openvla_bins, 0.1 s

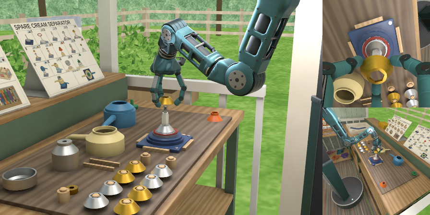R 14 -22 1367, 0 97 26, 37 24 -90, 55, tips 0 -35 152, 32 18 153, -31 18 153. Base. Camera 491, 0 -97 -26

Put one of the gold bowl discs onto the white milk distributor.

128 139 132 128 127 126 69 128 128 128 128 128 128 128 128 128 128 128 128
